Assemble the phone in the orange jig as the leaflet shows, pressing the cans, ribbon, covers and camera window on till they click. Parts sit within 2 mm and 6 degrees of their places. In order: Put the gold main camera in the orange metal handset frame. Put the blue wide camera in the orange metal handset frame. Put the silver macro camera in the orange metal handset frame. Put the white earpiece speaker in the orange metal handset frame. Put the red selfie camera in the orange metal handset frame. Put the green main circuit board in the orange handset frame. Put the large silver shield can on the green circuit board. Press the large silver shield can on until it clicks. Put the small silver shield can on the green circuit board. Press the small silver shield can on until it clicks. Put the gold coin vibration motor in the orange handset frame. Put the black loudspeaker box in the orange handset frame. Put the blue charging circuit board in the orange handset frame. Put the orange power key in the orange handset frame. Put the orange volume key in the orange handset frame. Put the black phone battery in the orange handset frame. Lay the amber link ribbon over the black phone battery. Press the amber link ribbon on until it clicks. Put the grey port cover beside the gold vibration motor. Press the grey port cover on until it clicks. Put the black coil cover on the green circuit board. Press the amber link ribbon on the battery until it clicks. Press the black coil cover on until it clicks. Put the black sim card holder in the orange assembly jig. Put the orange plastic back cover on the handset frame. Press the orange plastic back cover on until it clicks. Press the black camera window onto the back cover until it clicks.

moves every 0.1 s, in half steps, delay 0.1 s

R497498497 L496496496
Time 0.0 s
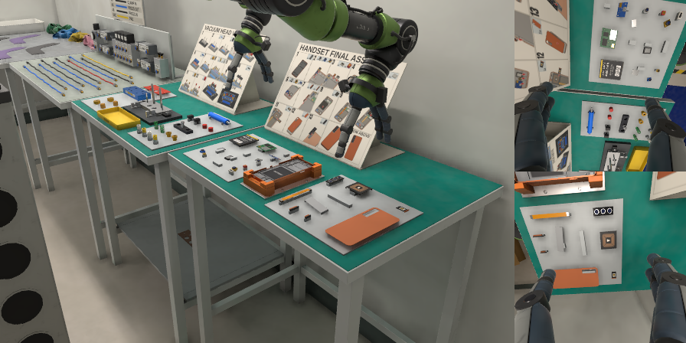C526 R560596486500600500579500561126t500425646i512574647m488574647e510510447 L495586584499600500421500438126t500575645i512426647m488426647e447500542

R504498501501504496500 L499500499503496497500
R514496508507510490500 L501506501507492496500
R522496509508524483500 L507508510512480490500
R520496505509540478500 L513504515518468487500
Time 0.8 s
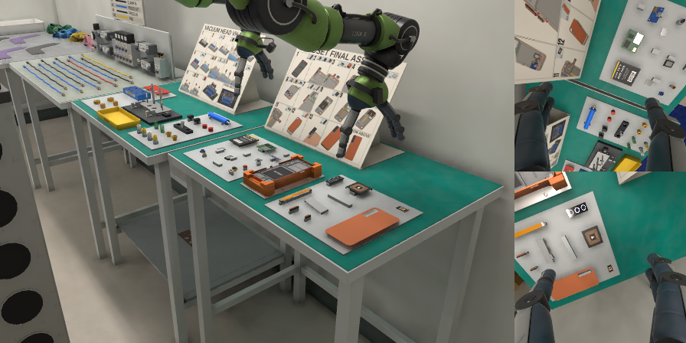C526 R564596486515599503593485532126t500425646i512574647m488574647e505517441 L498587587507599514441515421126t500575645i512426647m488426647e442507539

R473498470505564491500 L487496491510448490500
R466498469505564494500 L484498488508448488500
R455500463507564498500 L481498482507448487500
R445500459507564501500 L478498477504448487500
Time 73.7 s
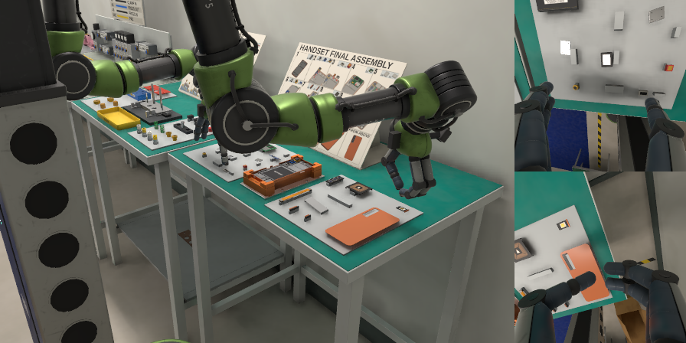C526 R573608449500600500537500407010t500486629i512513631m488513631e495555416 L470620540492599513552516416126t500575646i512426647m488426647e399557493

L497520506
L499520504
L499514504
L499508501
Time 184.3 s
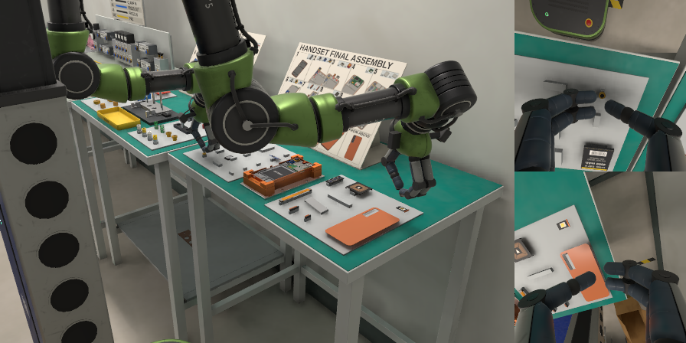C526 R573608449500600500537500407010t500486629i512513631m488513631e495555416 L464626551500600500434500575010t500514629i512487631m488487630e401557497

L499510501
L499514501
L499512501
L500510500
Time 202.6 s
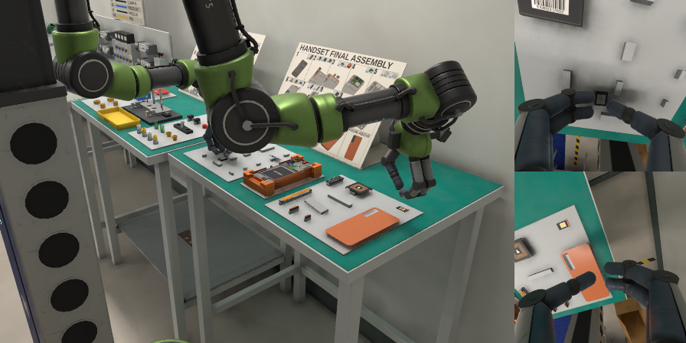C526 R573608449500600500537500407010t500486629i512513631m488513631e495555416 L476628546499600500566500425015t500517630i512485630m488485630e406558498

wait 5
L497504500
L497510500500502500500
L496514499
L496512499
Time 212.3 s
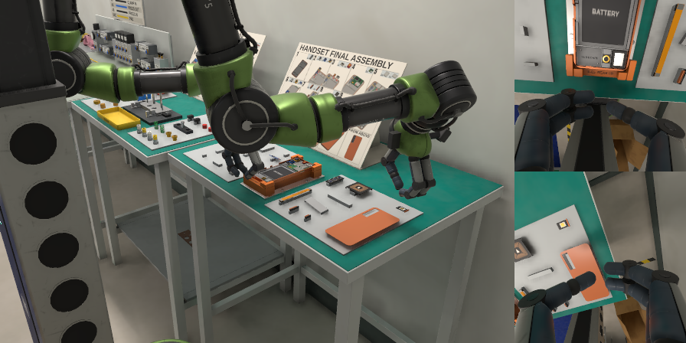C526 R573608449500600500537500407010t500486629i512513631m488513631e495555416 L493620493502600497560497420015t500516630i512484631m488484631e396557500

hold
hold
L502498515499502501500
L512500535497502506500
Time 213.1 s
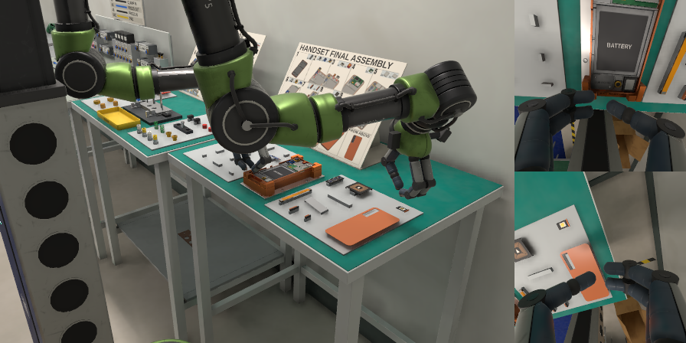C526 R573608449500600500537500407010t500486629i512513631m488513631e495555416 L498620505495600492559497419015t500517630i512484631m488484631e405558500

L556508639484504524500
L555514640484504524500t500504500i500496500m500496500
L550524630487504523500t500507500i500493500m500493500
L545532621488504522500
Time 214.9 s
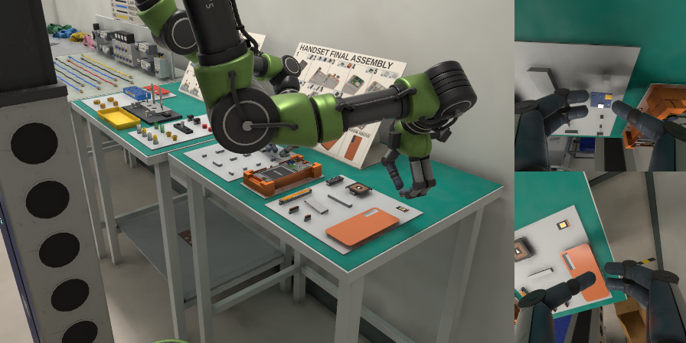C526 R573608449500600500537500407010t500486629i512513631m488513631e495555416 L514628546470593478556498417029t500523630i512478631m488478631e454541530

L493508496503502500500
L493510496
L493510493
L494508495501502499500
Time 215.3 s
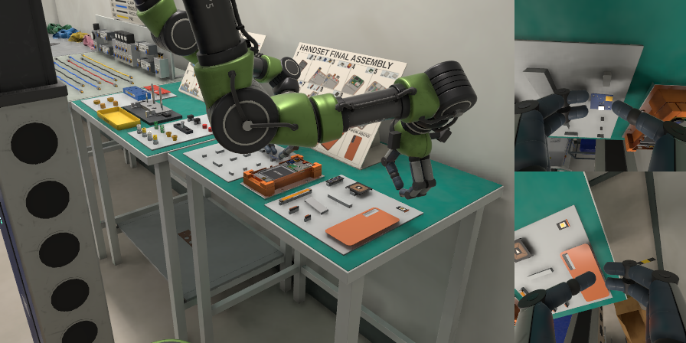C526 R573608449500600500537500407010t500486629i512513631m488513631e495555416 L513630545470593479556499417029t500523630i512478631m488478631e454541529

hold
L496502499
L496502499
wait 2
Lt500495500i500504501m500506500
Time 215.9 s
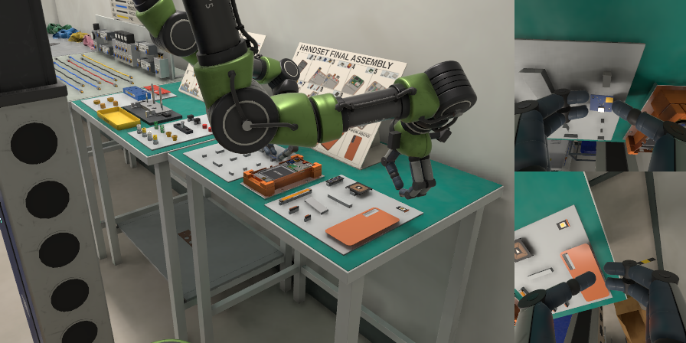C526 R573608449500600500537500407010t500486629i512513631m488513631e495555416 L513631545471593480555499417029t500523630i512478630m488478631e453542529

hold
Lt500495500i500504501
Lt500501500i500504501m500500499
Lt500501500i500504501
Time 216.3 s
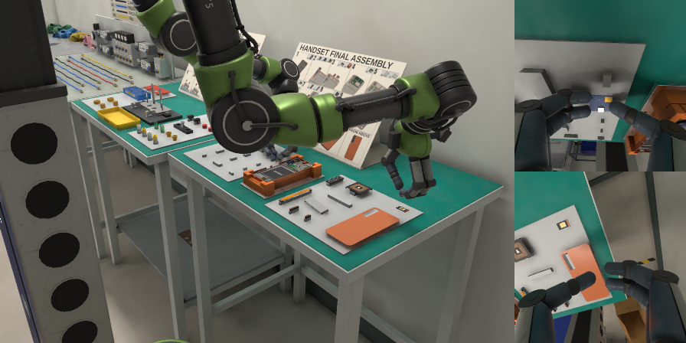C526 R573608449500600500537500407010t500486629i512513631m488513631e495555416 L513631545471593480555499417021t500520630i512482630m488481631e453542529

Li500504501
Li500504501
Li500504501
Li500504501
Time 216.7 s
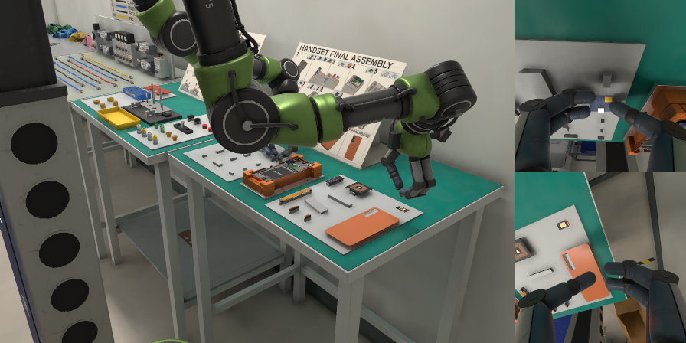C526 R573608449500600500537500407010t500486629i512513631m488513631e495555416 L513631545471593480555499417020t500521630i512486630m488481630e453542529

Li500504501
Li500504501
Li500504501
Li500504501
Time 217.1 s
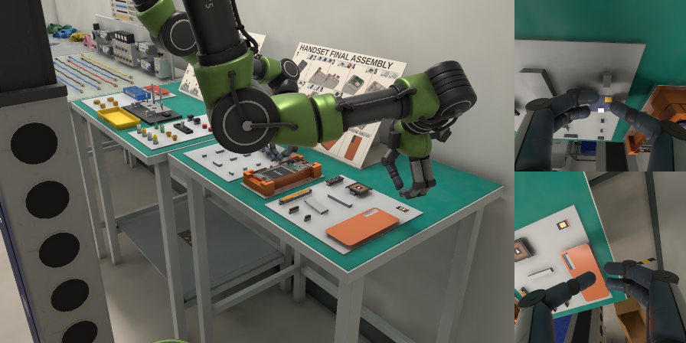C526 R573608449500600500537500407010t500486629i512513631m488513631e495555416 L513631545471593480555499417018t500521630i512490630m488481630e453542529

Lt500499499i500499500
Lt500497498i500500499m500502499
hold
Lt500497499
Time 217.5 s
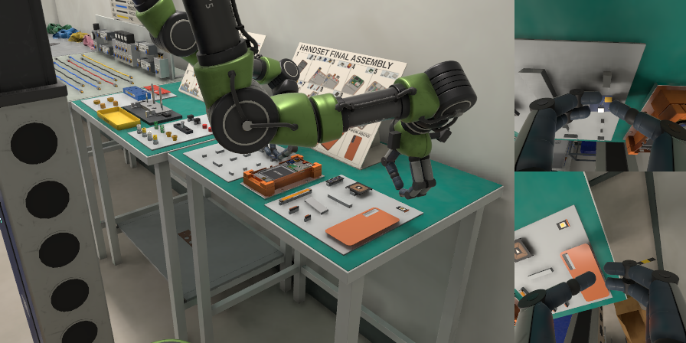C526 R573608449500600500537500407010t500486629i512513631m488513631e495555416 L513631545471593480555499417016t500520629i512493629m488481630e453542529

hold
hold
hold
L497492500m500502500
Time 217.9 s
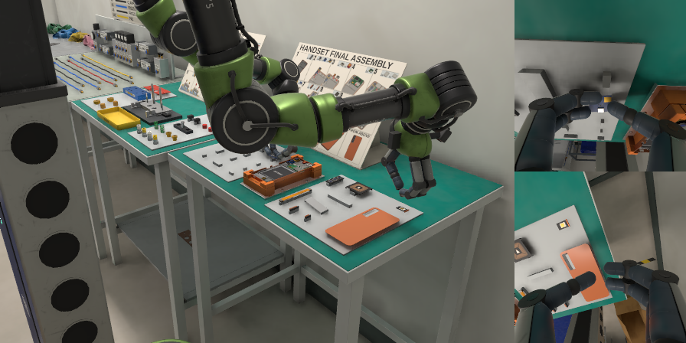C526 R573608449500600500537500407010t500486629i512513631m488513631e495555416 L513631545470593480555499417013t500517628i512493629m488481630e453542529

L496486499
L492484503504500496500
L483484507507500490500
L465486512512500478500i500500501
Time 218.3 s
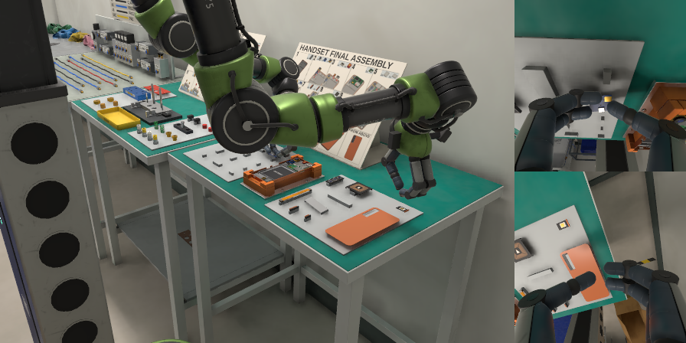C526 R573608449500600500537500407010t500486629i512513631m488513631e495555416 L513629545471594480555499417012t500517628i512493629m488483630e452543528

L451486515517500467500
L437490519522500461500
L432494519524498455500
L430500518524498455500
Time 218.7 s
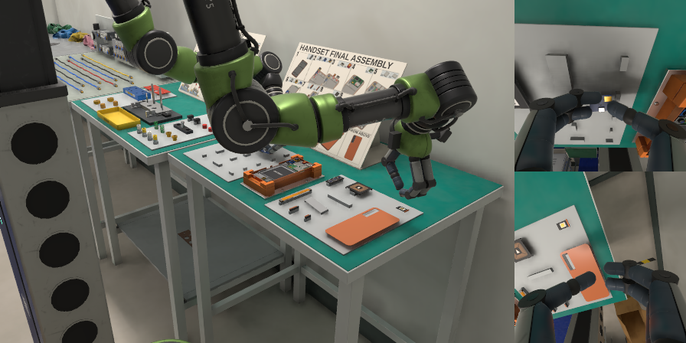C526 R573608449500600500537500407010t500486629i512513631m488513631e495555416 L506627548486598488555497416012t500517628i512493630m488483630e436552520

L434506516525498458500i500501500
L448508516519500466500t500499500m500501500
L462510512516500476500
hold
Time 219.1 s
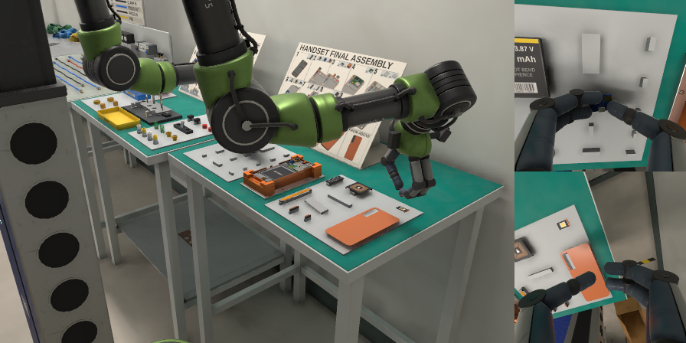C526 R573608449500600500537500407010t500486629i512513631m488513631e495555416 L496628551511599501555495416012t500517628i512494630m488483630e417557508

L490504502
hold
hold
hold
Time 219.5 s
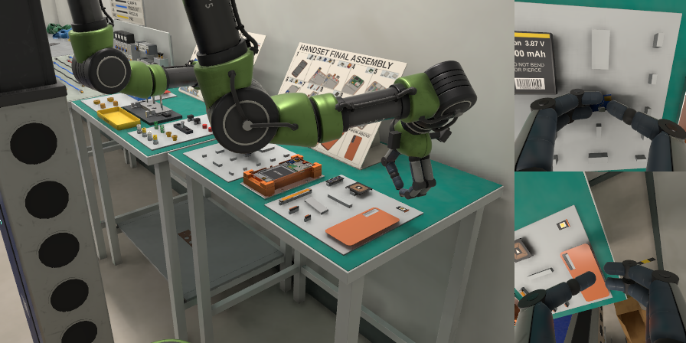C526 R573608449500600500537500407010t500486629i512513631m488513631e495555416 L494629552516599505554495416011t500517628i512494630m488483630e414557506

hold
hold
hold
hold
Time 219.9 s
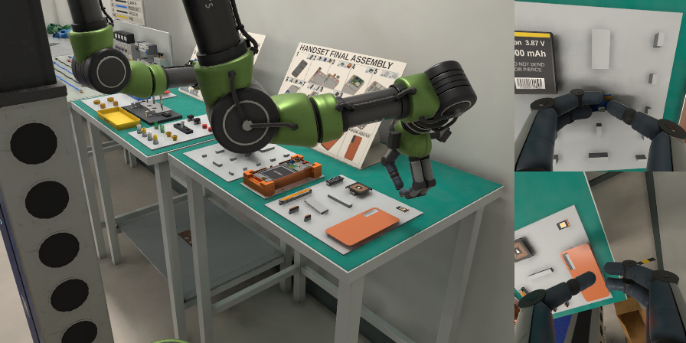C526 R573608449500600500537500407010t500486629i512513631m488513631e495555416 L494629552516599505554495416011t500517628i512494630m488483630e414557506

hold
L496502499
L496504499
hold
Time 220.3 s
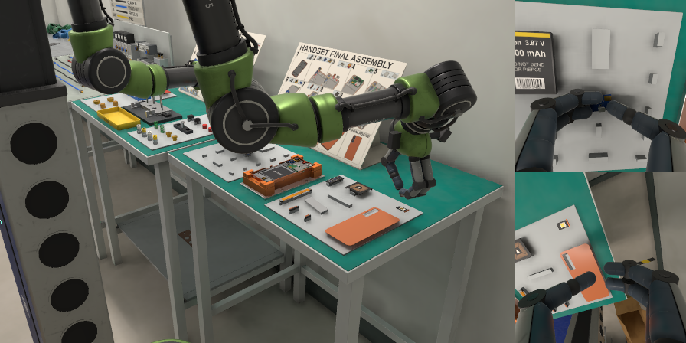C526 R573608449500600500537500407010t500486629i512513631m488513631e495555416 L494629552516599505554495416011t500517628i512494630m488483630e414557506

L496502499
hold
hold
Li500499500
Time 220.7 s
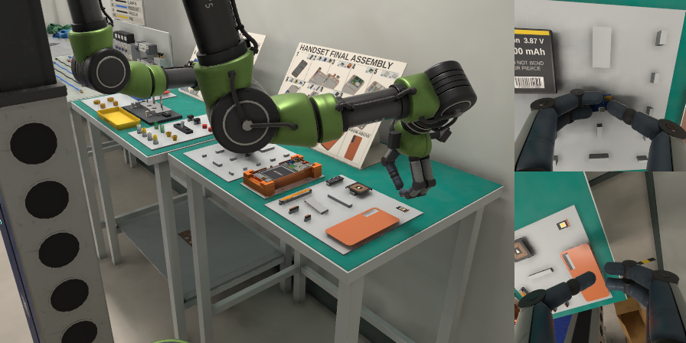C526 R573608449500600500537500407010t500486629i512513631m488513631e495555416 L494630552516599505554495416011t500517628i512494630m488483630e414557506

Lt500503501i500492501m500498500
Lt500506501i500486501m500495500
Lt500507501i500485500m500494500
Li500489500m500496501
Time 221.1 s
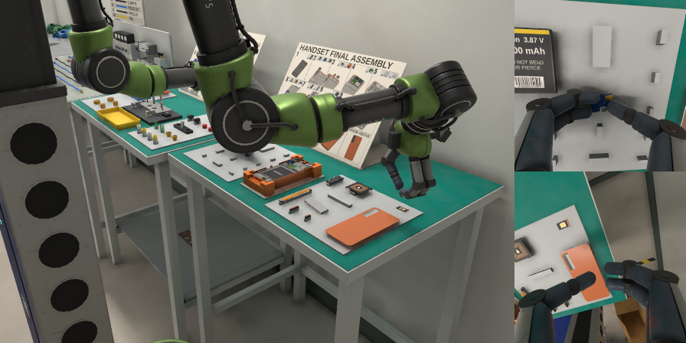C526 R573608449500600500537500407010t500486629i512513631m488513631e495555416 L493630552516599505554495416017t500519629i512488630m488482630e414557505

hold
hold
hold
hold
hold
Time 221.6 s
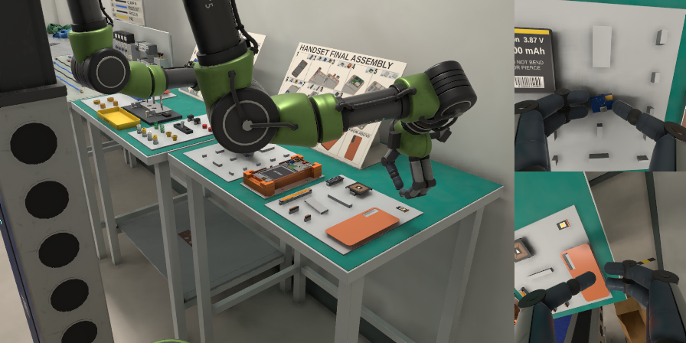C526 R573608449500600500537500407010t500486629i512513631m488513631e495555416 L493630552516599505554495416029t500524629i512477631m488478631e414557505

L500494500497494503500
L500490500496484507500
L501486499494472516500
L500486497490462523500
L501488499490464523500
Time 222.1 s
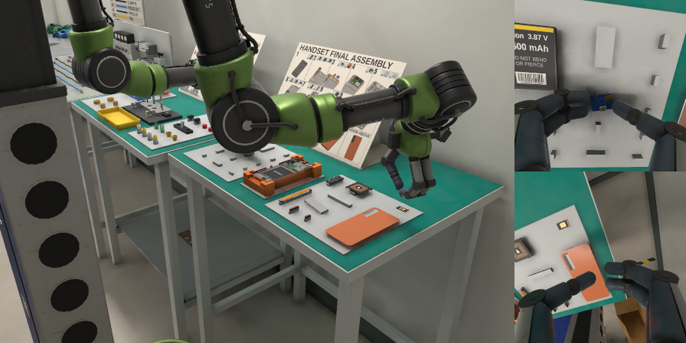C526 R573608449500600500537500407010t500486629i512513631m488513631e495555416 L494629552512599504561496421029t500524629i512477631m488478631e414557506

L501492499492470517500
L500494500495482509500
hold
hold
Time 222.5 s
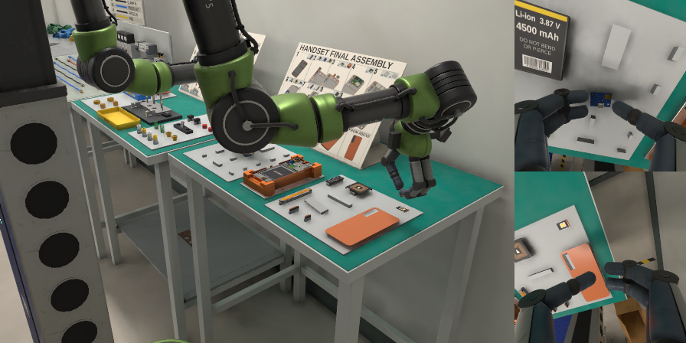C526 R573608449500600500537500407010t500486629i512513631m488513631e495555416 L494627552500600500574500433029t500524629i512477631m488478631e416557507

hold
L499500499
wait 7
L497504500
L497508500
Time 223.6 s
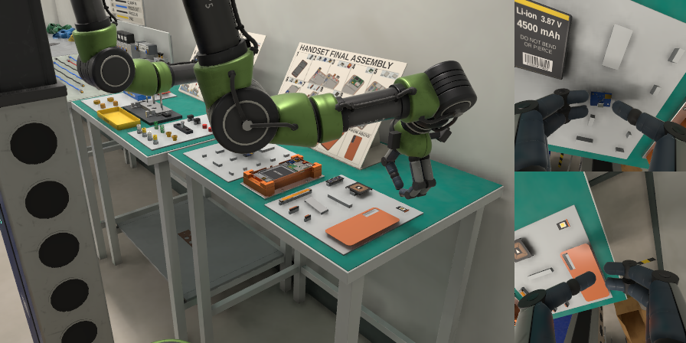C526 R573608449500600500537500407010t500486629i512513631m488513631e495555416 L494627552500600500575500434029t500524629i512477631m488478631e416557507

L497512500
L496512499
L496510499
hold
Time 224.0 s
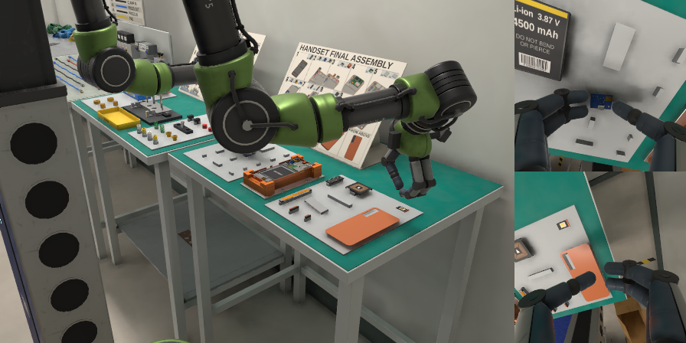C526 R573608449500600500537500407010t500486629i512513631m488513631e495555416 L494629552500600500575500434029t500524629i512477631m488478631e416557507

L499504499
hold
hold
hold
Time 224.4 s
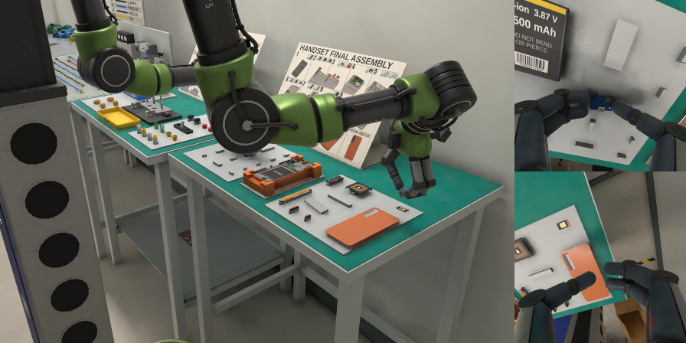C526 R573608449500600500537500407010t500486629i512513631m488513631e495555416 L493630552500600500575500434029t500524629i512477631m488478631e416557507

L497498500
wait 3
Lt500495500i500505500m500505500
hold
Lt500495500i500505500m500505500
Lt500495500i500505500m500505500
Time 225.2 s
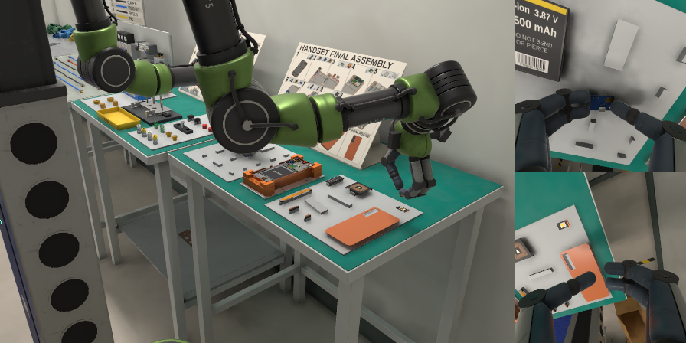C526 R573608449500600500537500407010t500486629i512513631m488513631e495555416 L493630552500600500575500434023t500521629i512480631m488481631e416557507

Lt500500501i500502500m500501500
Lt500498499m500502499
Lt500497497i500501499
Lt500495497i500502499m500503499
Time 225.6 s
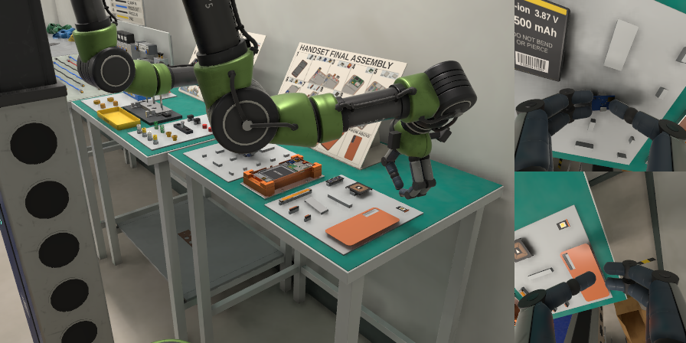C526 R573608449500600500537500407010t500486629i512513631m488513631e495555416 L493630552500600500575500434020t500520630i512483631m488483631e416557507

hold
hold
hold
hold
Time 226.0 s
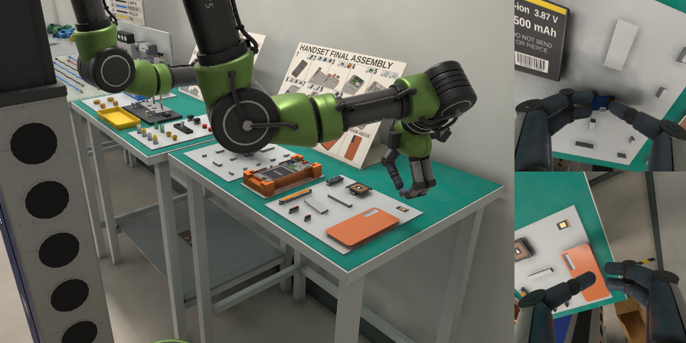C526 R573608449500600500537500407010t500486629i512513631m488513631e495555416 L493630552500600500575500434020t500519630i512483631m488483631e416557507

L501492487500502500500
L505482470500504503500t500496498
L511468440500508503500
L514458413500512503500t500497499
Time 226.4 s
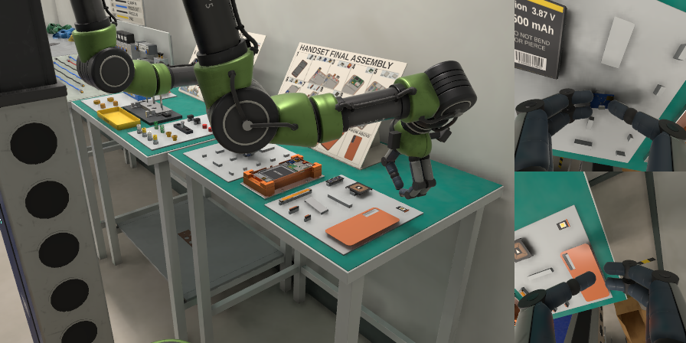C526 R573608450500600500537500407010t500486629i512513631m488513631e495555416 L494629550500600500575500433019t500519629i512483631m488483631e416557507

L517458394500516503500
L518466384500518503500t500498499
L520480381500518503500
L519492380499518501500
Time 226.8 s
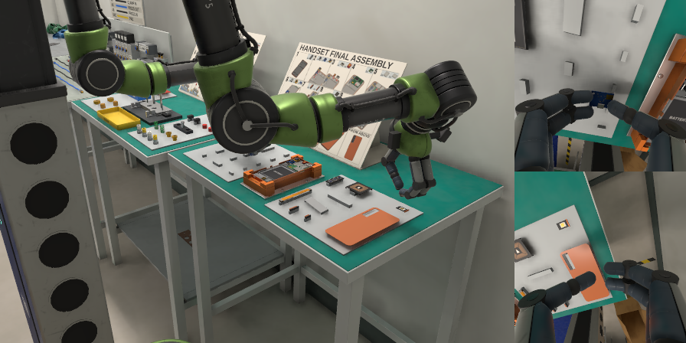C526 R573608449500600500537500407010t500486629i512513631m488513631e495555416 L496623536498600501570502428017t500518629i512482631m488485631e412558503

L519498383499516501500
L516502389499516501500
L512506412499512501500
L509506436499510501500
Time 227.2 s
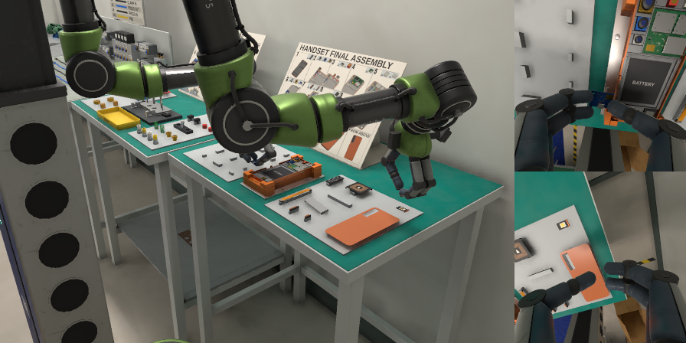C526 R573608449500600500537500407010t500486629i512513631m488513631e495555416 L500622517496600502562504422017t500518629i512482631m488485631e409558501

L505504464
hold
L498500496
hold
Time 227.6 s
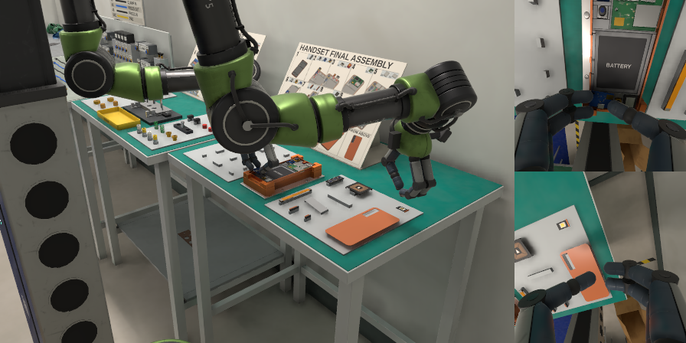C526 R573608449500600500537500407010t500486629i512513631m488513631e495555416 L501623506495600502558504418017t500518629i512482631m488485631e410558501

hold
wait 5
L497498500504498498500
L496498499507494495500
L494498497512490492500
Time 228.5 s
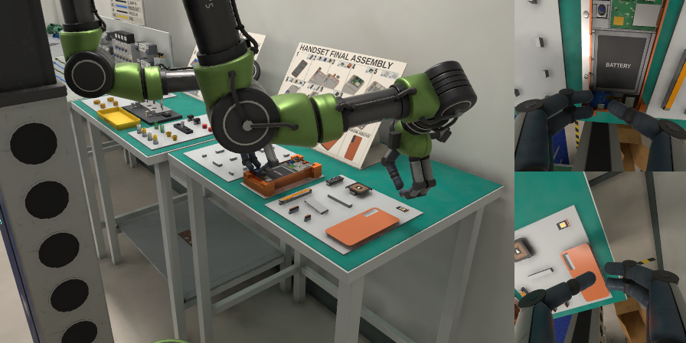C526 R573608449500600500537500407010t500486629i512513631m488513631e495555416 L501623506496600502558504419017t500518629i512482631m488485631e409558501

L493498496516486491500
L493496496516486491500
L493498496514490494500
hold
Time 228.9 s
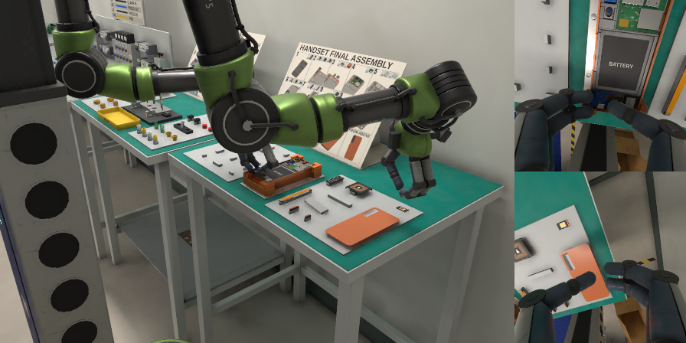C526 R573608449500600500537500407010t500486629i512513631m488513631e495555416 L501623506499600508563507423017t500518629i512482631m488485631e405558500

hold
L497500500501498499500
hold
L499498499
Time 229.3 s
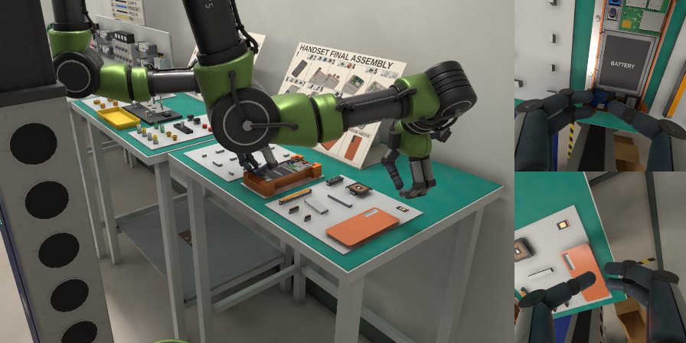C526 R573608449500600500537500407010t500486629i512513631m488513631e495555416 L500622506501599513566509425017t500518629i512482631m488485631e403557500

hold
hold
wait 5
L496502502500494497500
L493502502500490494500
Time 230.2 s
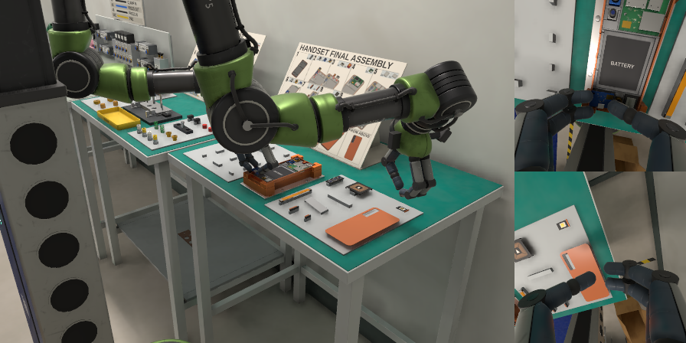C526 R573608449500600500537500407010t500486629i512513631m488513631e495555416 L500622505501599513566509425017t500518629i512482631m488485631e403557500

L493504502501490493500
hold
L496502499
hold
